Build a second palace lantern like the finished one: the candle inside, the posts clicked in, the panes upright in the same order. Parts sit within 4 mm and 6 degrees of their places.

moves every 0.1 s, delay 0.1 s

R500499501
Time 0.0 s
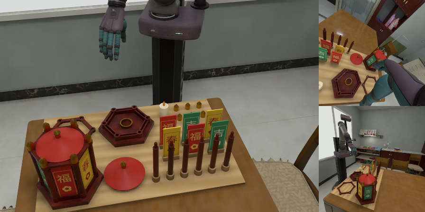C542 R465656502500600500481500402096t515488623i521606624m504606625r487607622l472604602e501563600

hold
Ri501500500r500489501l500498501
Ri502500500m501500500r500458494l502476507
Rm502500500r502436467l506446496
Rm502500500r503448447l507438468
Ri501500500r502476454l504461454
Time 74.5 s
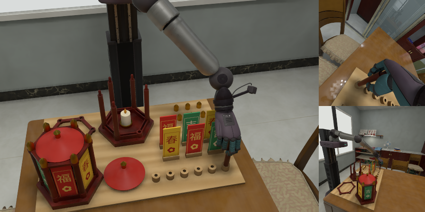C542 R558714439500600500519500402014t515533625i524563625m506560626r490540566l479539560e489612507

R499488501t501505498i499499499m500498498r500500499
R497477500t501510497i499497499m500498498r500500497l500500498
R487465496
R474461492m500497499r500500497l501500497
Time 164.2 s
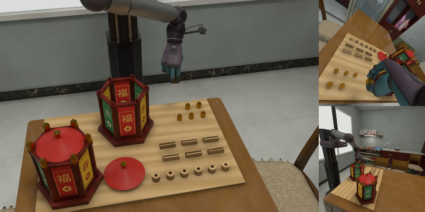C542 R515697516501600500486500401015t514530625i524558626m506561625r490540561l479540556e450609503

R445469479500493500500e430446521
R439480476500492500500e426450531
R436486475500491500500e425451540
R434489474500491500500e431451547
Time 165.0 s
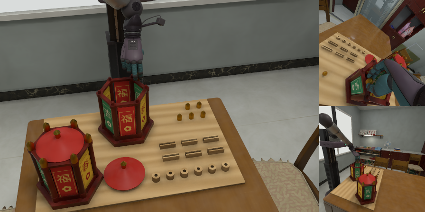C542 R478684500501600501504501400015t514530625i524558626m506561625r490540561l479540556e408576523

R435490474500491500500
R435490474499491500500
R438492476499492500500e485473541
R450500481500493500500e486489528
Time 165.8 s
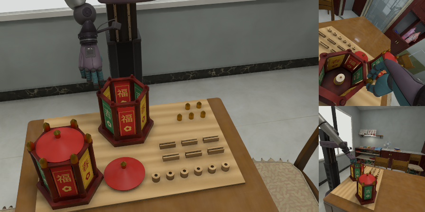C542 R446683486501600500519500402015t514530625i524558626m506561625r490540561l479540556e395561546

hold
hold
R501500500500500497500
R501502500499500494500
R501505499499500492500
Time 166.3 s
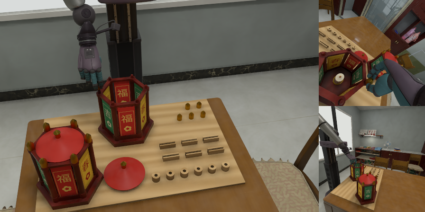C542 R446683486501600500519500402015t514530625i524558626m506561625r490540561l479540556e394562547

R500509500499500493500
R500512500500500495500
R501514501
R501511501
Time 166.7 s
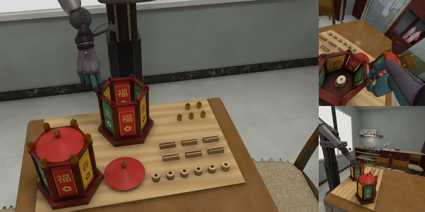C542 R446686486508600500519498402015t514530625i524558626m506561625r490540561l479540556e389568550

hold
hold
hold
Rt502504499m500499500r500501499l500500499
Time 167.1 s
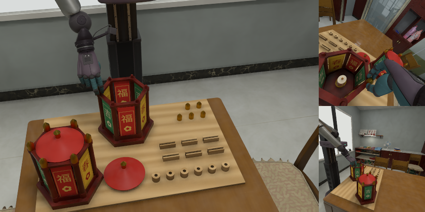C542 R446688486510600500519498402014t514530625i524558626m506561625r490540561l479540556e388571549

R500497501t501501500i500499500r500501500l500500499
R500487501t500499500i500501500m500501500r500499500l500500501
R502473501t500497500i500503500m500503500r500499501l500500501
R508458503t500495500i500505500m500506500
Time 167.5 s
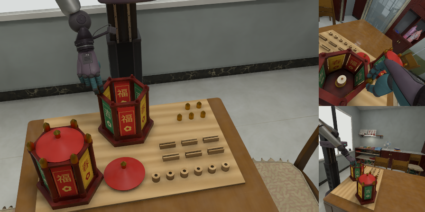C542 R446687486510600500519498402017t515529625i524559626m506562625r490540561l478540556e389570550

R519451505t500490499i500514499m500511500r500500502l500500502
R536467509500500502500t500493500i500512500m500508500e524467491
R553489513500500502500t500496500r500501503l501499502e519495474
R565509515500500503500i500502500r500500502l501500502e516520457
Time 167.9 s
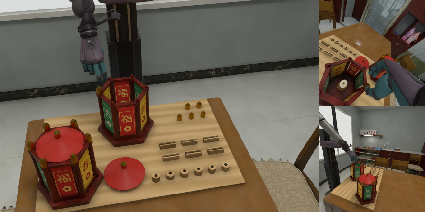C542 R452674487509600500519498402036t514521624i524572626m506572625r490540563l478540558e395556551

R570517516t501501500r500500502
R572520517500500503500r500500502l500500501
R572521517e535541439
R572521518500500503500e543544439
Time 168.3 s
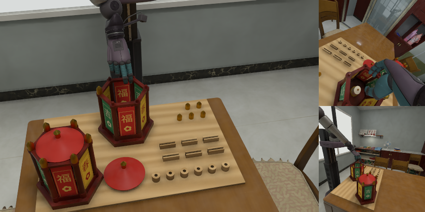C542 R474679492506600500519499402036t515521625i524572626m506572625r490540566l479539559e401563536

R571521518
R571521517499500503500
R571521517499500503500e566543450
R571523517e570544457
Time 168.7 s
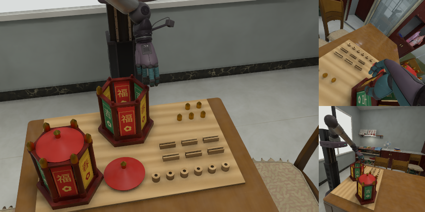C542 R496686497503600500519499402036t515521625i524572626m506572625r490540566l479539559e416577517

R567526517500500503500e569544465
R555535514e560547475
R540545511
R523554507
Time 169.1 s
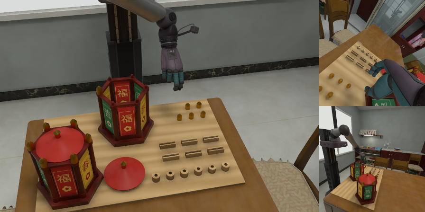C542 R517695501500600500519500402036t515521625i524572626m506572625r490540566l479539559e438591505

R510559504e522549497
R502562502e514549501
R499561501e511548504
R499555501e510542505
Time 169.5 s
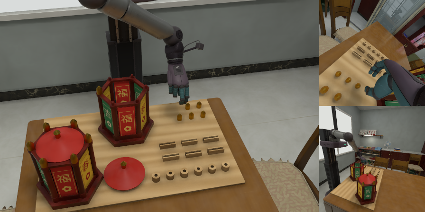C542 R521714502500600500519500402036t515521625i524572626m506572625r490540566l479539559e448607503

R499545501e509534505
R499529501e506522504
hold
R499505501
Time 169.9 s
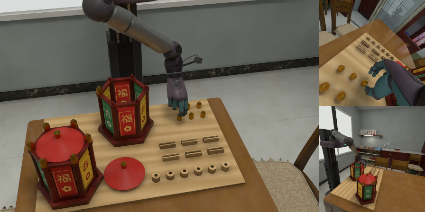C542 R521728502500600500519500402036t515521625i524572626m506572625r490540566l479539559e450618504

hold
hold
hold
R499507501t500506500i500494500m500495500
R499515501
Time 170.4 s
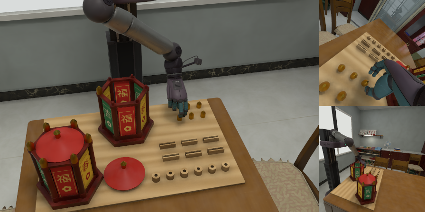C542 R521729502500600500519500402036t515521625i524572626m506572625r490540566l479539559e451619504

R499521501i500494500m500495500
R499522501500499500500t500505500i500494500m500495500
R499516501t500505500i500494500m500495500
Rt500505500i500494500m500495500
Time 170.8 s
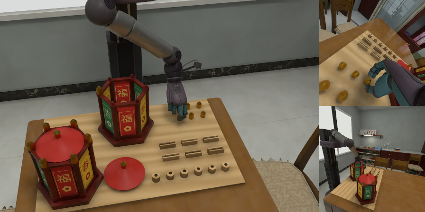C542 R521734502500600500519500402023t515527625i524565626m506566625r490540566l479539559e452623505

Rt500505500i500494500m500495500
Rt499500500i500494500m500495500
Rt500504499i499498499m500499499r500500499
R499498501t500506498m500499499r500500497l500500498
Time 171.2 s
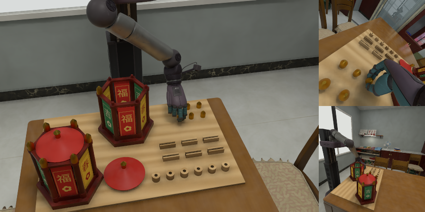C542 R521736502500600500520500402015t515530625i524559626m506561626r490540566l479539559e453624505

R499488501t501507498e495495499
R499474501r500500497l501500497e492483496
R499455501t501504499m500498499r500500498l501501498e488471494
R499440501e488459493
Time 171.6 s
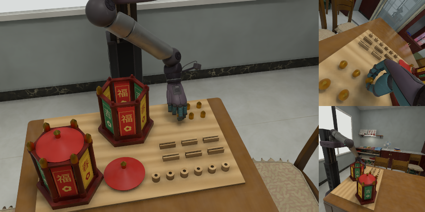C542 R521734503500600500520500402015t515532624i524561626m506562626r491540563l479539557e452623505

R499431501t500504499i500497499r499501498l500501499e487450493
R499427501e487446495
R499426501e486443497
R496427500
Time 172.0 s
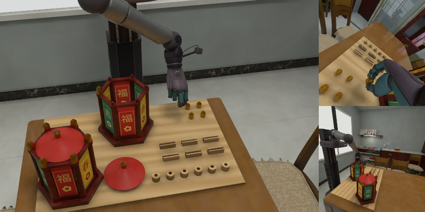C542 R521714502500600500520499402015t515531624i524560625m506562625r490541561l479540556e447609503

R484434493e473442507
R470445486e461446514
R454461478e449452521
R443474472e445458527
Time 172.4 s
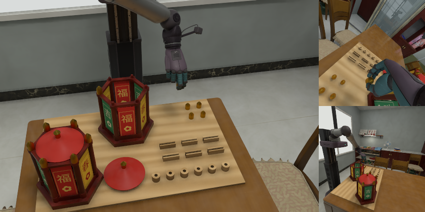C542 R517692501500600500520500402015t515531624i524560625m506562625r490541561l479540555e440590504

R437483469e443464532
R435487468e446467535
R434489467e451469537
R434489467e457469538
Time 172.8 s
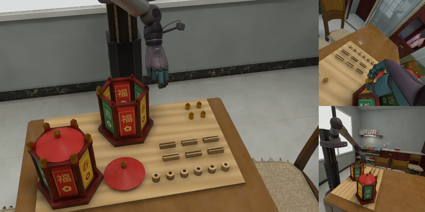C542 R499685491500600500520500402015t515531624i524560625m506562625r490541561l479540555e422578513

R435489467e465470537
R435488467e472471535
R435488467e478471533
R438490469e484476528
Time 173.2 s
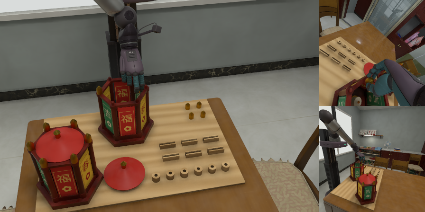C542 R478682480500600500520500402015t515531624i524560625m506562625r490541561l479540555e410568525

R450499476e487490518
R466507484e490503508
R482509492e493508502
Re496507500
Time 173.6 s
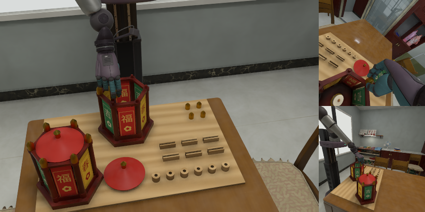C542 R461681471500600500520500402015t515531624i524560625m506562625r490541561l479540555e405563532

hold
hold
R500500501
hold
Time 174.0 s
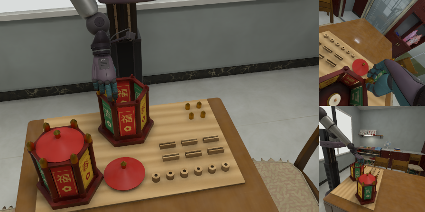C542 R460683470500600500520500402015t515531624i524560625m506562625r490541561l479540555e404565532

hold
R501502500499500502500
R502504500498500503500
R503508500498500503500
R502511501
R501513501499500502500
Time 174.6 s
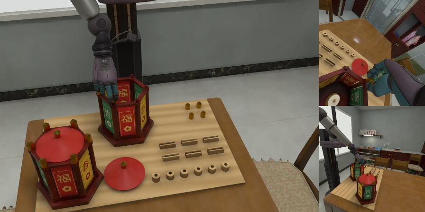C542 R460684470498600499520499402015t515531624i524560625m506562625r490541561l479540555e404567531

R500513501
R500509501
R501505501500500500500
R500501501
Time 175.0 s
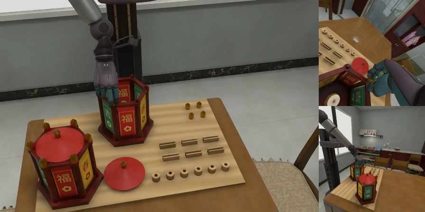C542 R460688470496600498520499402015t515531624i524560625m506562625r490541561l479540555e404571529

hold
hold
Rt501503499i499499500
R500498501t500501500i500499500m500499500
R500488501t500499500i500501500m500501500
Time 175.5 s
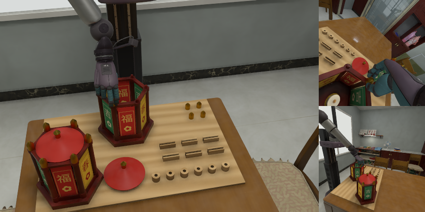C542 R460688470496600498520499402015t515531624i524560625m506562625r490541561l479540555e404571529

R501475502t500497500i500503500m500504500e506476507
R506460502500501500500t500495500i500505500m500506500e513460510
R514454503500502500500t500490500i500511500m500510500r500500502l500500502
R530471505500503500500t500493500m500507500l500499503
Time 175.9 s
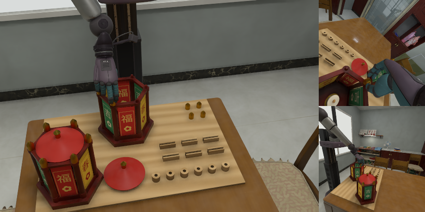C542 R460683470497600498520499402021t515528624i524563625m506565625r490541561l479540555e405565531

R546496507500504499500
R557519509501506499500r500500502l501499502e524530463
R561530509500507499500r500500502e527543457
R562533511500507499500r500500502e532549456
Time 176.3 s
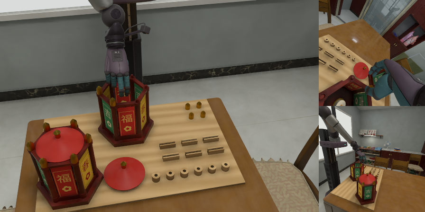C542 R472678471497600498515499401035t515521624i524572625m506572625r490541563l478539558e413561526

R561534513500507500500r500500502l500500501e538550458
R560535517500507500500e540550462
R558536521500507500500
R555537528500507499500
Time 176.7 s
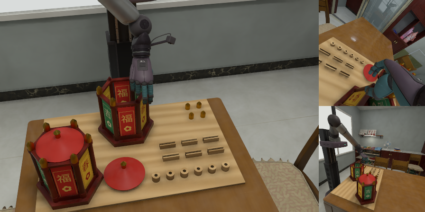C542 R491689475498600499508499400036t515521624i524572625m506572625r490541566l479539560e423577513

R551537533500507499500e547551476
R547537539500507499500e546552481
R543537544500507499500e547552486
R538536549500507499500e547552491
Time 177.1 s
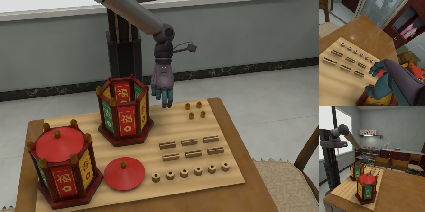C542 R508700484498600499500499400036t515521624i524572625m506572625r490541566l479539560e438593505

R534536552500507499500e545550495
R531535555500506499500e545549499
R529534556500506499500e545551504
R528534556500506499500
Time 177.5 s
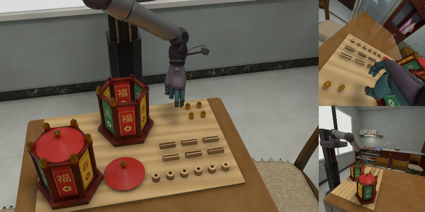C542 R520712500499600500492500400036t515521624i524572625m506572625r490541566l479539560e453609502

R526533554500506499500
R520533542500505500500
R512530527
R505522513500502500500
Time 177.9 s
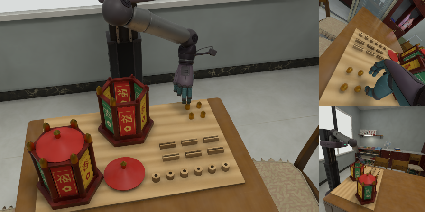C542 R529723516500600500486500401036t515521624i524572625m506572625r490541566l479539560e467624505

hold
hold
hold
hold
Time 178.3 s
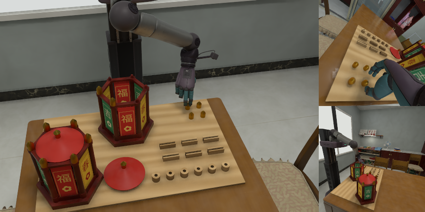C542 R530729519500600500484500401036t515521624i524572625m506572625r490541566l479539560e470629507

R499499501
hold
hold
R498499501
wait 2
R498507501t500505500i500495500m500495500
R498515501e499511504
R498522501501499500500t500505500i500495500m500495500
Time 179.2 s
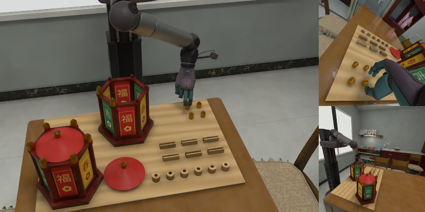C542 R530729520500600500484500401034t515522624i524571625m506571625r490541566l479539560e470629507

R498522501t500504500i500494500m500495500
R498516501t500504500m500495500
Rt500504500i500494500m500495500
Rt500504500i499494500m500495500
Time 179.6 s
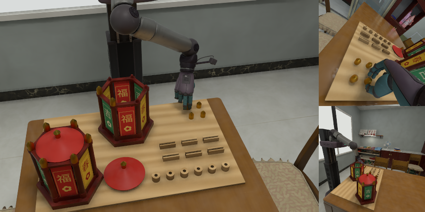C542 R530736520500600501485501401021t515528624i524564626m506565625r490541566l479539560e471633509

Rt500504500i499494500m500495500
Rt500499500i500499500m500495500
R499497501t500503499i500498499m500499499
R499487501t500507498i500497499r500500498l500500498
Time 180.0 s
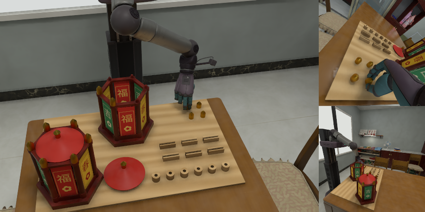C542 R530736520500600501485501401016t515529625i524560626m506560626r490541566l479539560e471633509

R499473500r500500497
R498455500m500498499l501500497e491475490
R496441502t501505499i499496499r500500497e486468488
R488433504500499500500l501501498e480462487
